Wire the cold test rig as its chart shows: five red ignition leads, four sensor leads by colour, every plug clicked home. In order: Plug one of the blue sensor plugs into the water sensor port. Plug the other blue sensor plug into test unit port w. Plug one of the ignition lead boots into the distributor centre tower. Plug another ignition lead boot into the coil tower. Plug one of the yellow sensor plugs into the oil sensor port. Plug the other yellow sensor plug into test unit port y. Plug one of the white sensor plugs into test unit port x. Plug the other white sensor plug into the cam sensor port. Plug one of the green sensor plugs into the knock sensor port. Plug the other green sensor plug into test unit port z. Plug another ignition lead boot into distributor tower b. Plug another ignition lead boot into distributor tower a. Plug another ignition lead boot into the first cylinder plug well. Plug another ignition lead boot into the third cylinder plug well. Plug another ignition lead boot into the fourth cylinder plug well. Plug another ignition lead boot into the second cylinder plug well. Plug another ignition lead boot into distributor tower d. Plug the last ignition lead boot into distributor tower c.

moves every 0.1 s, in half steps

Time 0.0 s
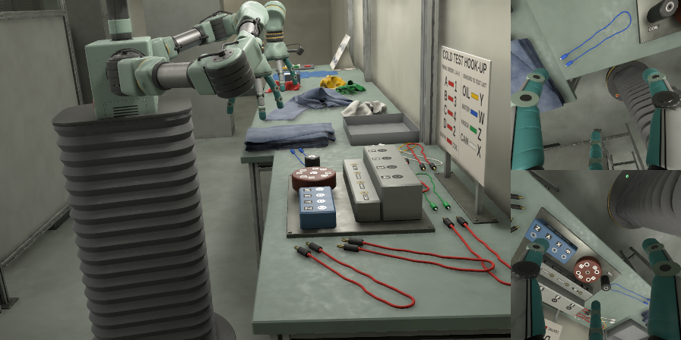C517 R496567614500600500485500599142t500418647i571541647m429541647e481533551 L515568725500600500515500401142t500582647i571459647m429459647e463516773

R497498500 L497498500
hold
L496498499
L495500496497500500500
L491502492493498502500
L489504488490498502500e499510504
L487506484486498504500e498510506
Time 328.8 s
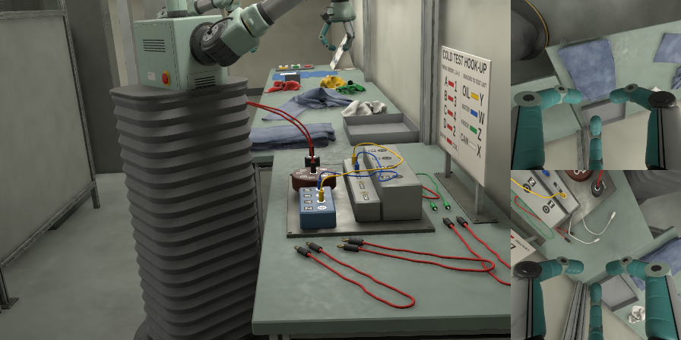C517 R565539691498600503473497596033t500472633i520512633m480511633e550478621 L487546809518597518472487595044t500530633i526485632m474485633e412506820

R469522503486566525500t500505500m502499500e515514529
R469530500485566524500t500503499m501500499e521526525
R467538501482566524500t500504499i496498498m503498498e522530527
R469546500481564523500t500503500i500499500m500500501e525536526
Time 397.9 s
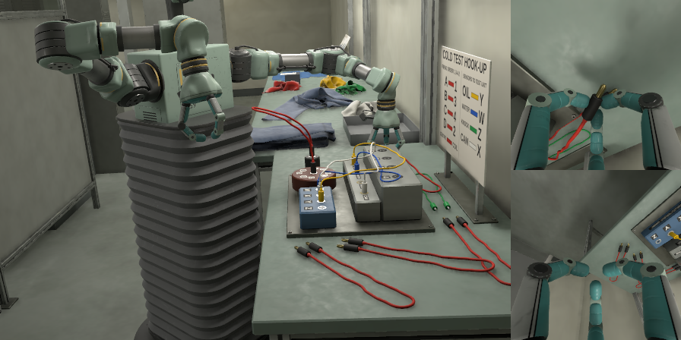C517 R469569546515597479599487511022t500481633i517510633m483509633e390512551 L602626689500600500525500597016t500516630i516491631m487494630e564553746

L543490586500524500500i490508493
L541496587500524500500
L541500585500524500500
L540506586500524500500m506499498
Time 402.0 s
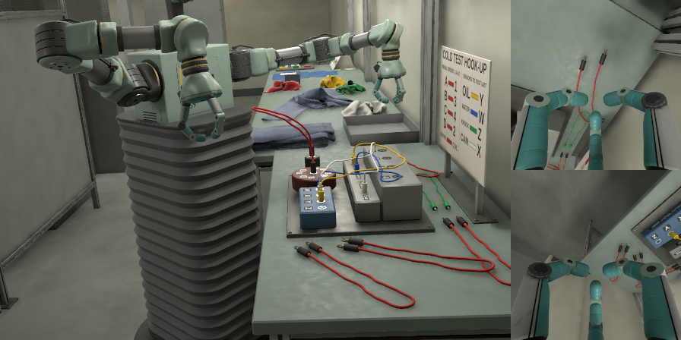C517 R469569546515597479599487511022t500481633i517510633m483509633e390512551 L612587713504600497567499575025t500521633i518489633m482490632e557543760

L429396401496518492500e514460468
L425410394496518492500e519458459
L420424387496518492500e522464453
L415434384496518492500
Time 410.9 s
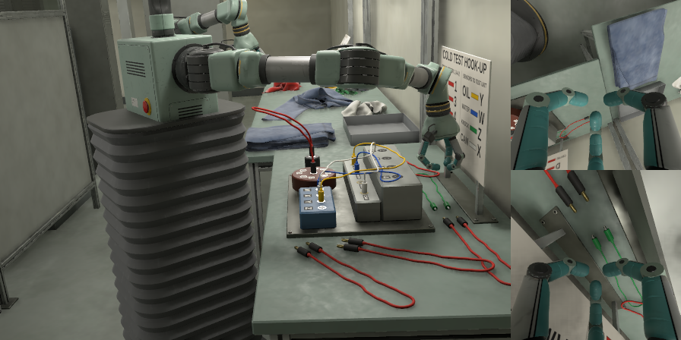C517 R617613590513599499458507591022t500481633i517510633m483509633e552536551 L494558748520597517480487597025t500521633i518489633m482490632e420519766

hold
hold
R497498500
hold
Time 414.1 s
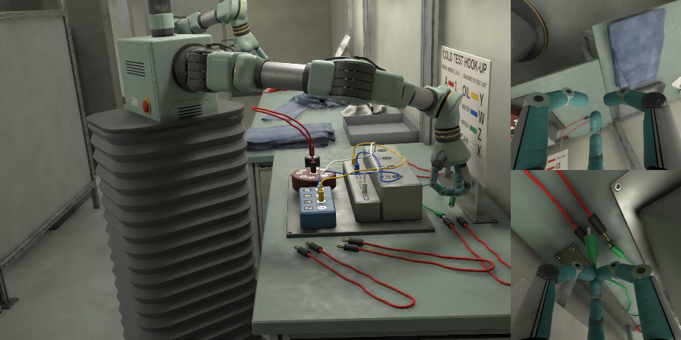C517 R616623567514599499461506592001t500491631i507504632m492504632e547542541 L494558748520597517480487597025t500521633i518489633m482490632e420519766

R475498369t500505497i492496494m508496494
R467506378500504500500i493496495m507496495
R458514389500506500500t500504498i494497496m506496496
R450528405t500503499i495497497m505497497
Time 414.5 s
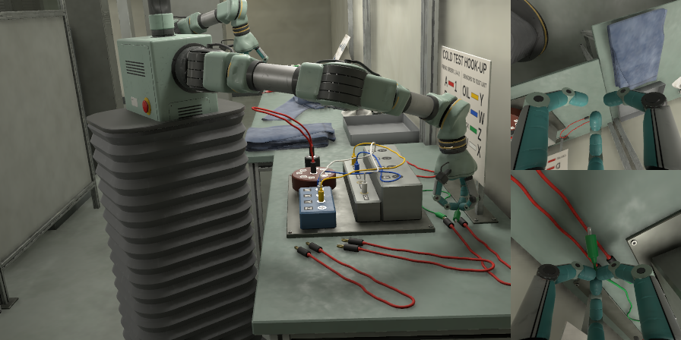C517 R612624550514599499462506592002t500491632i507504632m492505632e540542530 L494558748520597517480487597025t500521633i518489633m482490632e420519766

R445538422500506500500i496497497m504497497
R446550443t500502499i496498498m503498498
R451554461499504502500i497498498
R463550479t500501500i498499499m502499499
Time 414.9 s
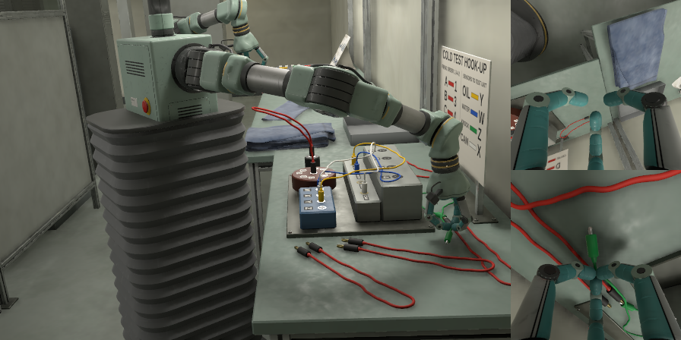C517 R603633538514599499465506593002t500491632i508504633m492505633e534543523 L494558748520597517480487597025t500521633i518489633m482490632e420519766

R474540491
Rt500497500i501501499m498501499
R492510501t500491500i507504500m493504500
Rt500487500i511506499m489506500
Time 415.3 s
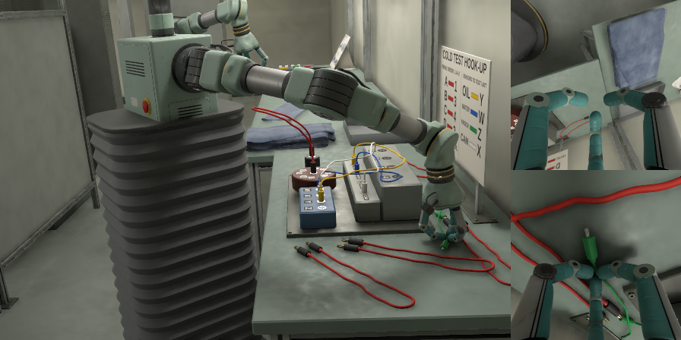C517 R601637538513599498465506594012t500485633i511507632m488507632e533545522 L494558748519597517480487597025t500521633i518489633m482490632e420519766

R497498500i510506500m490506501
hold
Rt500498500m497502500
hold
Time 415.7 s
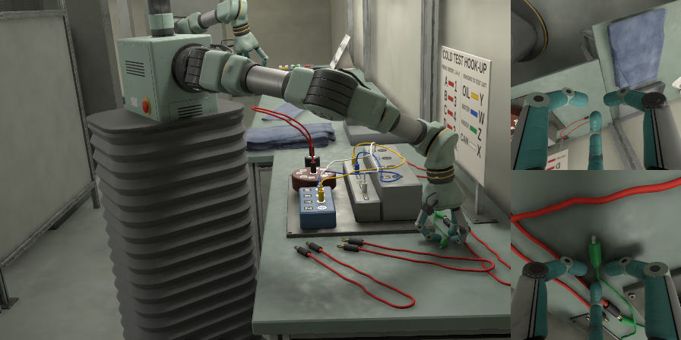C517 R601638537513599498465506594029t500477633i519511632m481511633e533545522 L494558748520597517480487597025t500521633i518489633m482490632e420519766

R497492500
R497476500
R497454500t500501500
R499428502t500504498i497498498m503498498
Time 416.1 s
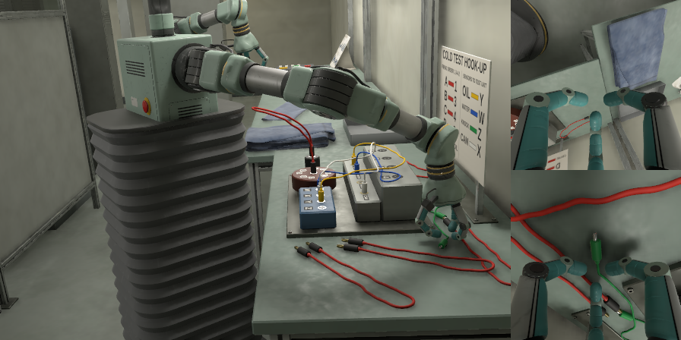C517 R601634537513599498465506594029t500478633i520512632m480511632e533544521 L494558748519597517480487597025t500521633i518489633m482490632e420519766

R497412500t500502500i499499500m502499500
R497428500t500503499i496497498m504498498
R497456500t500506498i492495496m508495496
R496482502500500500500t500499501i500500501m499500501
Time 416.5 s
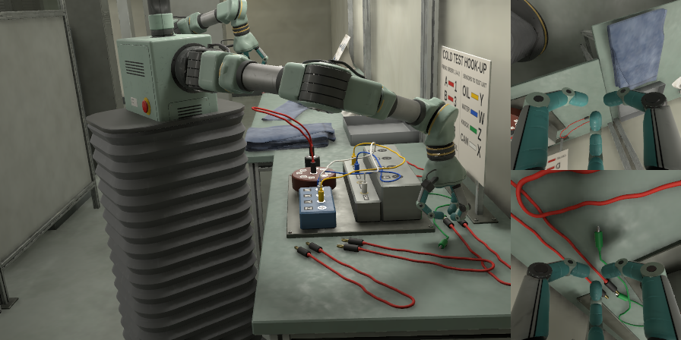C517 R601624537513599498465506594017t500483631i514508630m486508630e530540518 L494558748520597517479487597025t500521633i518489633m482490632e420519766

R499494502
hold
hold
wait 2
R495496503
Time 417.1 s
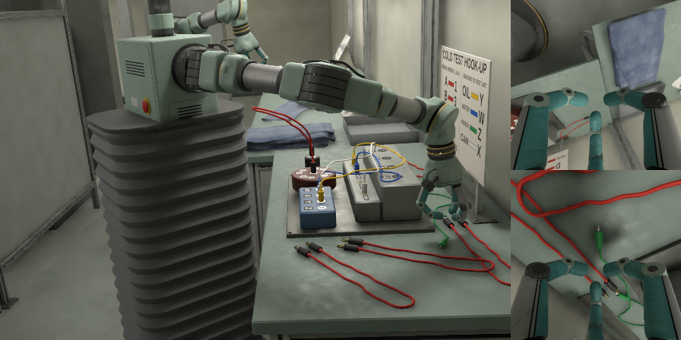C517 R601624537513599498465506594025t500479633i518510632m482510633e530540518 L494558748520597517480487597025t500521633i518489633m482490632e420519766

hold
hold
hold
R497474500
R496446502
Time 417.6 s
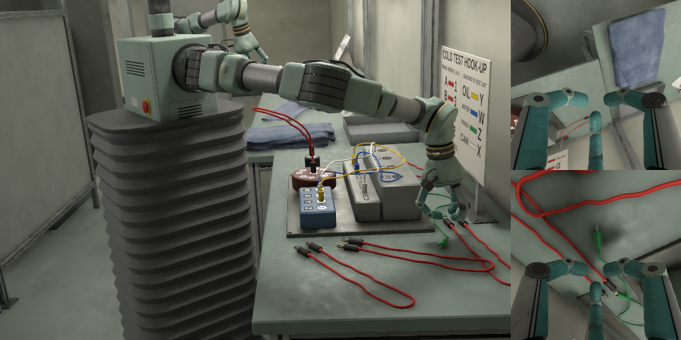C517 R601624538513599498465506594025t500479633i518510633m482510633e530540518 L494558748520597517480487597025t500521633i518489633m482490632e420519766

R495404509501498498500
R491372513501496498500
R489352525500492497500
R484346534500490497500
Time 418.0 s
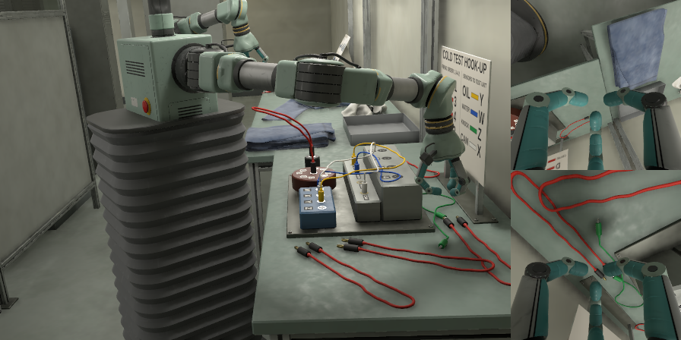C517 R601609539514599499464506593026t500479633i518510633m482510633e526537515 L494558748519597517480487597025t500521633i518489633m482490632e420519766

R480348548500488497500
R475352560501488498500
R470360572501486498500e517472514 Le503502500
R467368585501486498500e525470524
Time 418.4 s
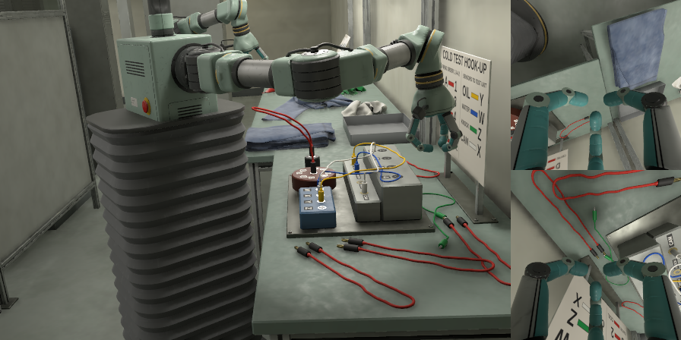C517 R597583548516599501458506590026t500479633i518510633m482510633e526533514 L494558748519597517480487597025t500521633i518489633m482490632e420519766

R463378597500484497500e531468529
R458388606500482497500e536466535
R454400616500480497500e539464541
R451410623500480497500e542456549
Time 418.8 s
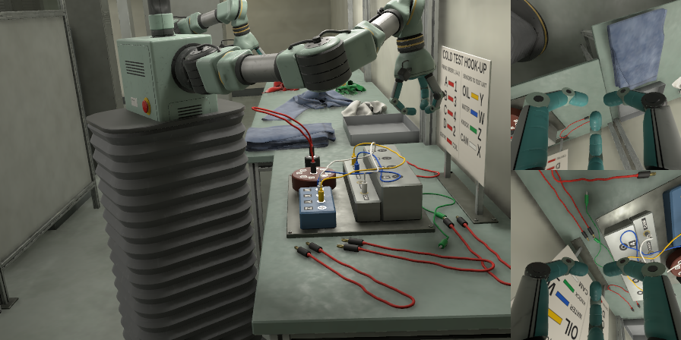C517 R591564564518598502450507586026t500479633i518510633m482510633e530528518 L494558748519597517480487597025t500521633i518489633m482490632e420519766

R450424630500480497500
R446434635501480496500
R445448639501480496500
R444458644501478496500
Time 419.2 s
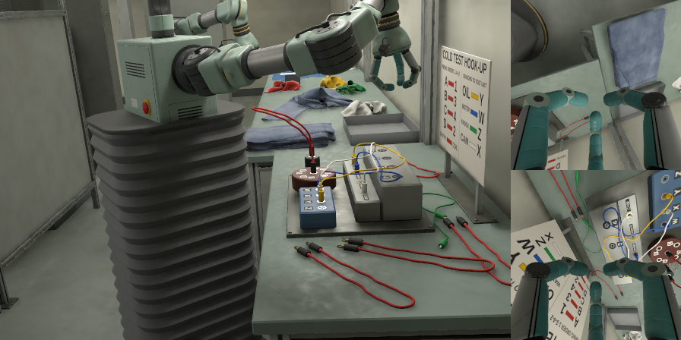C517 R583553586520598504441509580026t500479633i518510633m482510633e537521527 L494558748519597517480487597025t500521633i518489633m482490632e420519766

R442474645500478494500
R442486645500476494500
R444504644501476493500
R447520636502474494500
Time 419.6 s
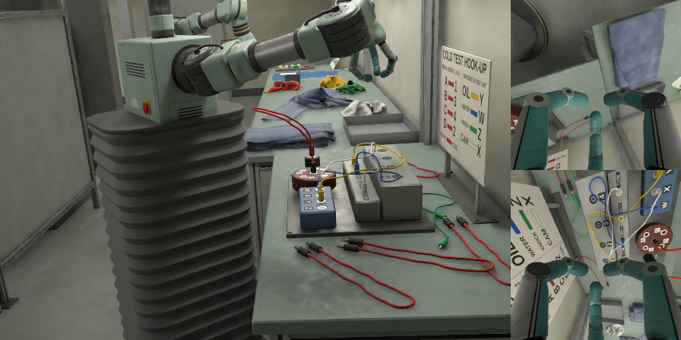C517 R575551609523597506431511572026t500479633i518510633m482510633e544514540 L494558748519597517480487597025t500521633i518489633m482490632e420519766

R456536607501478496500
R469542573501482496500
R482534537
hold
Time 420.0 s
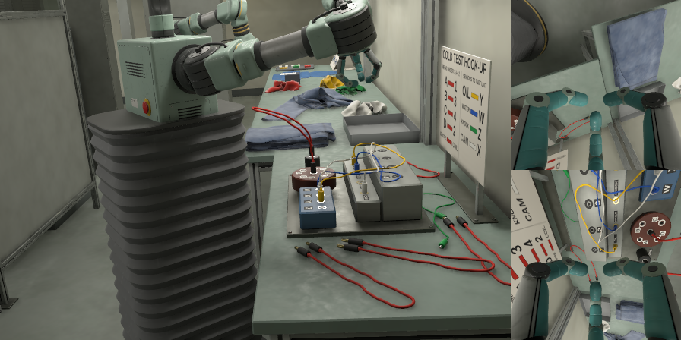C517 R569556623524597508425513564026t500479633i518510633m482510633e549515550 L494559749520597517480487597025t500521633i518489633m482490632e420519766

hold
hold
hold
hold
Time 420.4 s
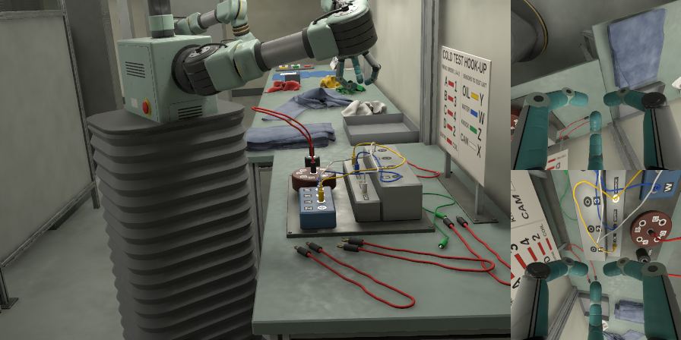C517 R569558624525596509424513563026t500479633i518510633m482510633e549515550 L494558748520597517479487597025t500521633i518489633m482490632e420519766

hold
hold
R500498497
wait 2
R497498497
hold
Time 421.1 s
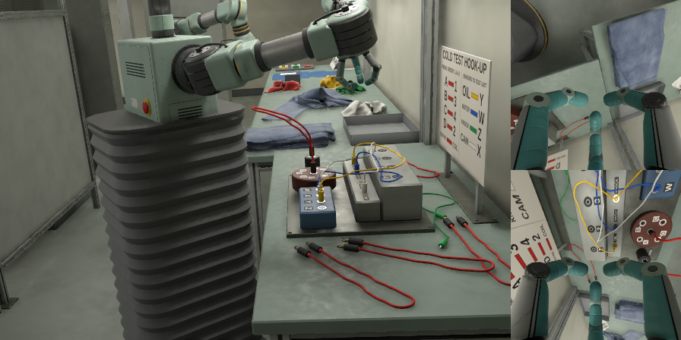C517 R569558624524597509424513564026t500479633i518510633m482510633e549516550 L494558748520597517480487597025t500521633i518489633m482490632e420519766

hold
hold
B499497499
B494490496
B488479490
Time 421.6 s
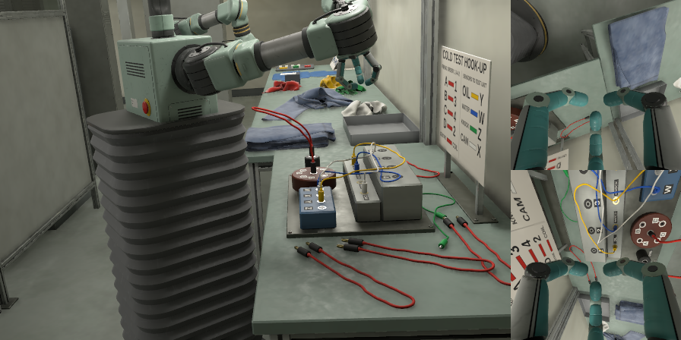C517 R569558623525597509424513564026t500479633i518510633m482510633e549516548 L495559748520597517480487597025t500521633i518489633m482490632e421519765

R499498489 B481468485
B475458480
B470450476
B467445473
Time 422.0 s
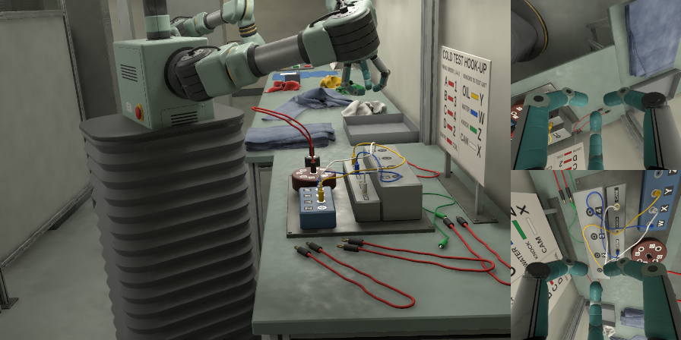C517 R569558597525597508428513568026t500479633i518510633m482510633e544516523 L501558725521597516485487598025t500521633i518489633m482490632e428518747

B465442472
B464441471
B465442472
B468446474
